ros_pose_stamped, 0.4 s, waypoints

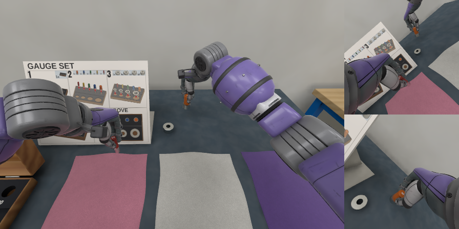R 688 -59 940, 0 0 -100, 96 27 1, 16, tips 15 27 124, 22 59 126, 4 56 126, -12 52 122. L 451 159 960, 0 -1 -100, -99 15 0, 5, tips 16 -35 124, 22 -57 126, 4 -54 125, -12 -50 122. Base. Head 0 41. Camera 178 0 1298, 75 0 -66, 0 -100 0
right_pose: {position: {x: 0.6884, y: -0.0587, z: 0.9405}, orientation: {x: 0.603, y: 0.798, z: 0.003, w: 0.001}}
right_gripper: {position: 0.0157}
right_thumb: {thumb_x: 0.0152, thumb_y: 0.0270, thumb_z: 0.1243}
right_index: {index_x: 0.0215, index_y: 0.0593, index_z: 0.1255}
right_middle: {middle_x: 0.0038, middle_y: 0.0561, middle_z: 0.1257}
right_ring: {ring_x: -0.0124, ring_y: 0.0516, ring_z: 0.1219}
left_pose: {position: {x: 0.4507, y: 0.1592, z: 0.9605}, orientation: {x: 0.650, y: -0.760, z: 0.004, w: 0.003}}
left_gripper: {position: 0.0052}
left_thumb: {thumb_x: 0.0162, thumb_y: -0.0355, thumb_z: 0.1243}
left_index: {index_x: 0.0215, index_y: -0.0570, index_z: 0.1258}
left_middle: {middle_x: 0.0039, middle_y: -0.0544, middle_z: 0.1253}
left_ring: {ring_x: -0.0124, ring_y: -0.0500, ring_z: 0.1218}
base: {forward: 0.0000, left: 0.0000, turn_left: 0.000}
head: {pan: 0.001, tilt: 0.722}

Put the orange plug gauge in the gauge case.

right_pose: {position: {x: 0.6187, y: -0.0811, z: 0.9590}, orientation: {x: 0.603, y: 0.798, z: 0.001, w: -0.002}}
right_gripper: {position: 0.0007}
right_thumb: {thumb_x: 0.0163, thumb_y: 0.0478, thumb_z: 0.1183}
right_index: {index_x: 0.0205, index_y: 0.0466, index_z: 0.1206}
right_middle: {middle_x: 0.0043, middle_y: 0.0483, middle_z: 0.1227}
right_ring: {ring_x: -0.0124, ring_y: 0.0523, ring_z: 0.1219}
left_pose: {position: {x: 0.4505, y: 0.1588, z: 0.9610}, orientation: {x: 0.650, y: -0.760, z: 0.003, w: 0.003}}
left_gripper: {position: 0.0000}
left_thumb: {thumb_x: 0.0184, thumb_y: -0.0463, thumb_z: 0.1211}
left_index: {index_x: 0.0205, index_y: -0.0460, index_z: 0.1218}
left_middle: {middle_x: 0.0037, middle_y: -0.0518, middle_z: 0.1240}
left_ring: {ring_x: -0.0124, ring_y: -0.0506, ring_z: 0.1218}
base: {forward: -0.0002, left: 0.0000, turn_left: 0.000}
